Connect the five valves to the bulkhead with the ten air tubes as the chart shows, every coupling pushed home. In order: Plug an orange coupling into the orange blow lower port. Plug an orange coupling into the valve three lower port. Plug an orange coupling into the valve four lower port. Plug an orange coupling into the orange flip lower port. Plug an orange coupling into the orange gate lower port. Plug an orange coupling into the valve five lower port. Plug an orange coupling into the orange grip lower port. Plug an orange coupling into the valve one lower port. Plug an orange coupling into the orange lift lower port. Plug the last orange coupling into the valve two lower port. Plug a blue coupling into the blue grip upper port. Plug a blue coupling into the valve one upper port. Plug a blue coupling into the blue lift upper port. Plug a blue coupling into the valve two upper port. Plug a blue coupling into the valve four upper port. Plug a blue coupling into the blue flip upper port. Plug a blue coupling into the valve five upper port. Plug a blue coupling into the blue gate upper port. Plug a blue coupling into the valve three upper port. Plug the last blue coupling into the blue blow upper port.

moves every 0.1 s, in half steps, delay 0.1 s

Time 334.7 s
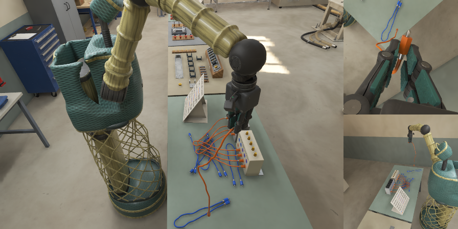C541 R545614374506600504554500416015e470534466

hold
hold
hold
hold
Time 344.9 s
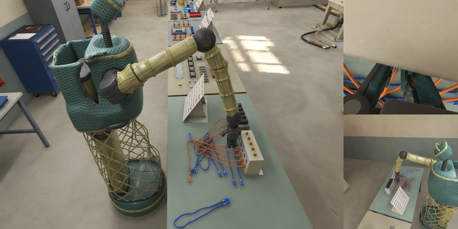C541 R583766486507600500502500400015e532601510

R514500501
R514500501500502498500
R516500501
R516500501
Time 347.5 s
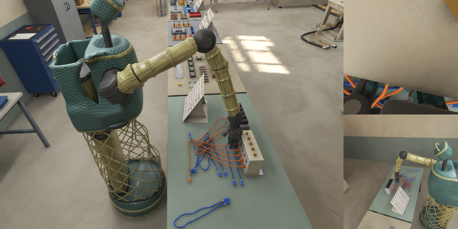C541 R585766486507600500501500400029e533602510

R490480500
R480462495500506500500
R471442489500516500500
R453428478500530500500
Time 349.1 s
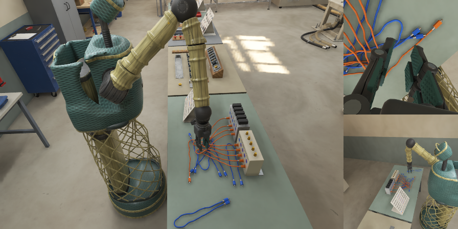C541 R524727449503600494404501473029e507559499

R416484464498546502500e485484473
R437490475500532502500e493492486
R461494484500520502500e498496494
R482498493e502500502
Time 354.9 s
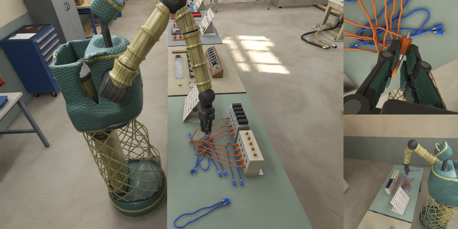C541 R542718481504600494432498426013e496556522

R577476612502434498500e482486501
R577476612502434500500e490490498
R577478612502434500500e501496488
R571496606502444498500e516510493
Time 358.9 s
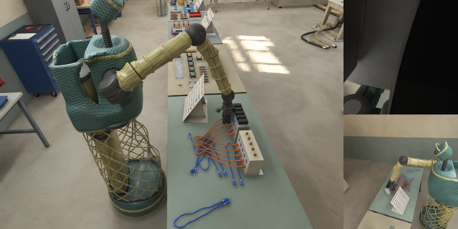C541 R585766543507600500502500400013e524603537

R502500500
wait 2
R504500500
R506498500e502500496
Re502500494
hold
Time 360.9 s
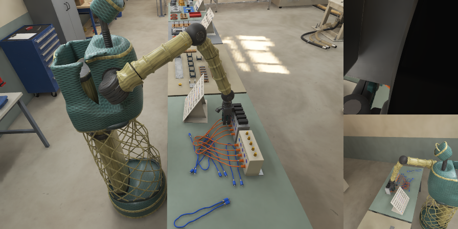C541 R584766543507600500502500400028e524602536

R482454491500504500500
R473434483500510502500
R461418470500518504500
R452414454500526506500
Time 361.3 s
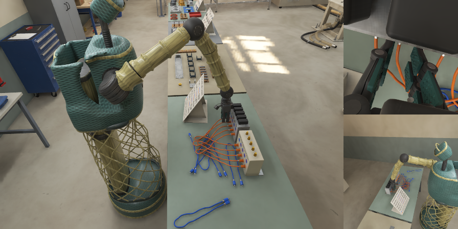C541 R580754540506600500496500400028e518589534

R443418437502536508500
R438436423502546510500
R434454413502556508500
R431472406502562508500
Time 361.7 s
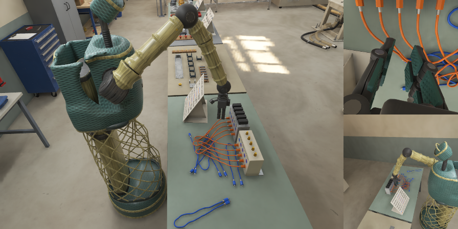C541 R567739526501600500467500406028e510573528

R427482400502566506500
R427488398502566506500
R425488396504568504500
R425486396504566504500
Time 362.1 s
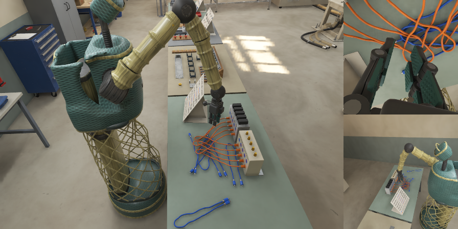C541 R552734504498600502426500433028e508565513

R427484396504562504500
R427480398502558504500
R427478398502556504500
R427476400504554502500
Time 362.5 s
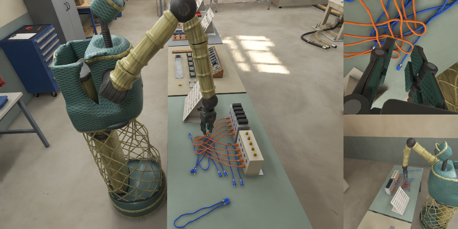C541 R536731482498600506404500473028e505558492

R427474398504552502500
R431476404502548502500
R440478417502542500500
R455482438502532500500
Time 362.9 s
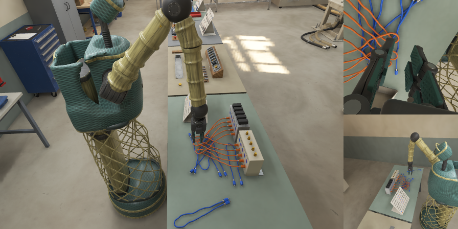C541 R521725461501600510401500511028e496551468

R470488458500522502500
R485494477498512502500
R496498494
hold
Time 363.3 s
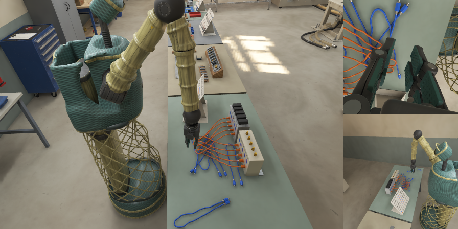C541 R515723453502599510403500525028e493549464

R500500500500500500500
hold
hold
R502510496498498500493e517506477
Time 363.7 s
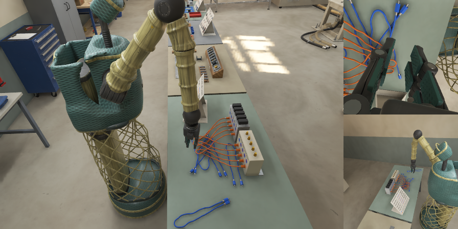C541 R515723453502599510403500525028e493549464

R502526490e526518461
R505550478496498502500e535540442
R505572470496496502500e541560432
R508580466494494502500e546572424
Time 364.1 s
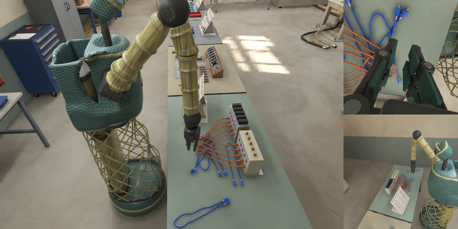C541 R516731449501600508403499523021e501557452

R508584466494494502500e544578422
R508586466494494500500
R506586466494496500500
R506584464492496500500
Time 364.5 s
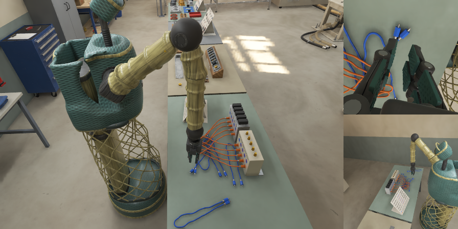C541 R518750442500600504402499519021e511575437

R508582468494496500500
R505576478496496500500e523578447
R503568488496498500500e515572449
R498556494e508560456
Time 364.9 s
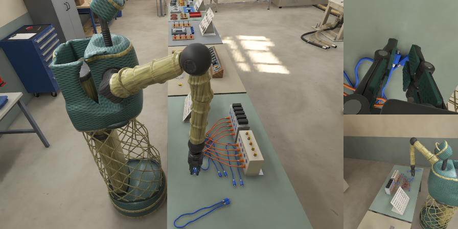C541 R520768436499600501401499516021e517592427

R498542500e504546466
R500524502e501528478
R500510502e499514486
Re498506494
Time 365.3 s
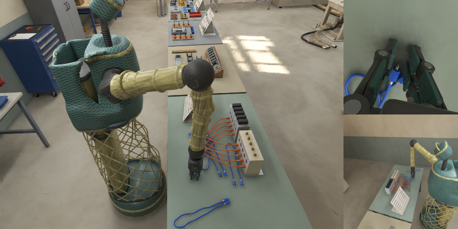C541 R520776435499600500401499516021e518599422

hold
hold
R500500500
R500500502500500500479
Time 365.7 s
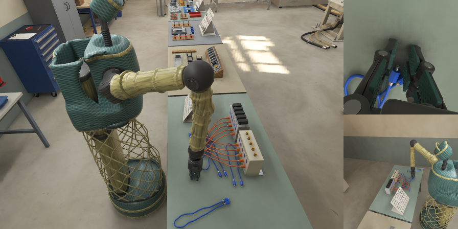C541 R520776436499600500401499516021e517600422

hold
hold
hold
hold
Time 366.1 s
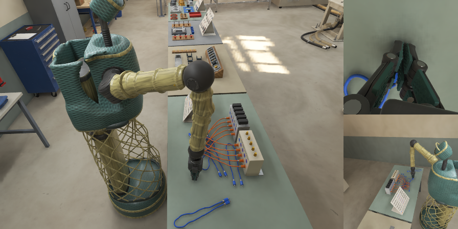C541 R520776436499600500401499516005e517600422

hold
R500500498500498500500
R502500490500496500500
R507498478500492500500
R514498465500486500500
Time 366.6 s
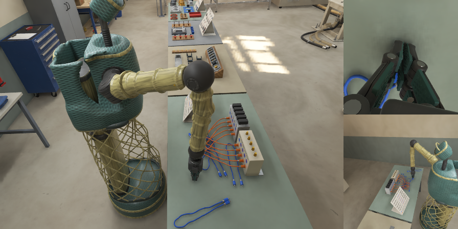C541 R520776434499600500401499514004e518599422

R516500455500484500500
R518500451500482500500
R518500451500482500500
R514498461498486500500
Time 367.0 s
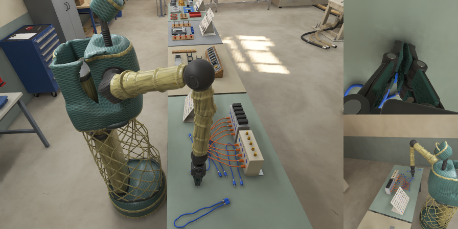C541 R524776424499600501400499502004e518599424

R509498472498490500500
R505498486500494500500
hold
hold
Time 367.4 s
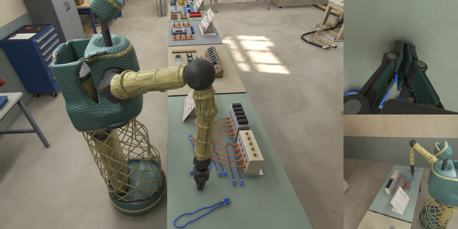C541 R526776419499600500400499495004e518599424

hold
hold
hold
R500500502
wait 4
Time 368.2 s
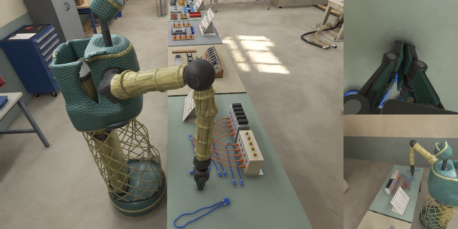C541 R526776419499600500400499495004e519599424

hold
hold
hold
hold
R500498502498500500521
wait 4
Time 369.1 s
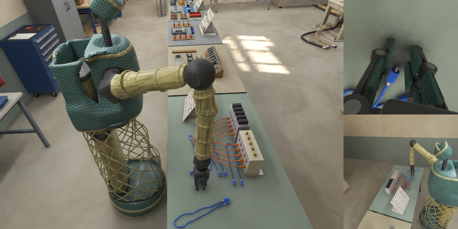C541 R526776419499600500400499495027e519599425

hold
R500500504
R500498508
R499498514
R499498524496500500500
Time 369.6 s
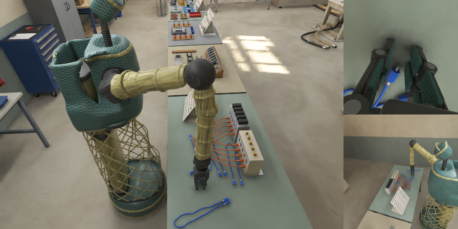C541 R526776420499600500400499495027e519599425

R498500532
R498500536496500500500
R498498536496500500500
R498498534496500500500
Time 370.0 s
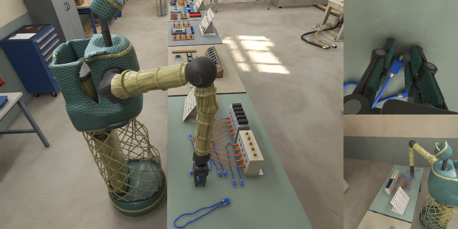C541 R526776427499600497400499495027e522599430

R498500534496500500500
R499502530496500500500
R499502522496500500500
R499500512
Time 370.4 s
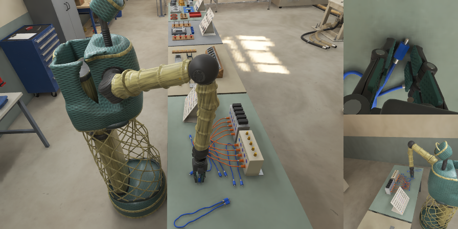C541 R525777434499600494400499495027e524599435

R500500506
hold
hold
hold
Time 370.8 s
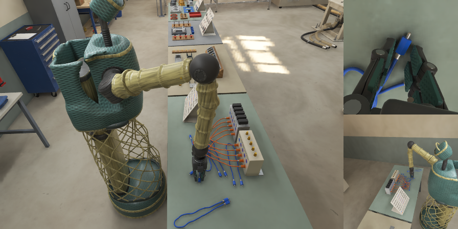C541 R525777435500600493400499495027e524599435

R500500502500500500473
hold
hold
R500500500
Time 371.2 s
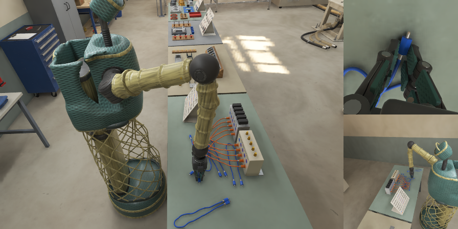C541 R525777435500600493400499495015e524599435

hold
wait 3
R500492500
R500480498
R504462490
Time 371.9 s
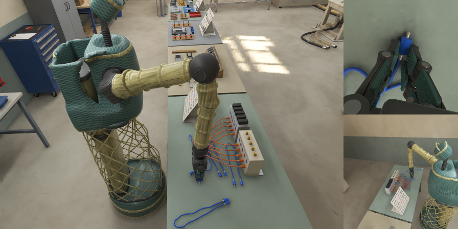C541 R526775434500600493400499495015e524597436

R509444480
R516424467
R520412455
R523406449
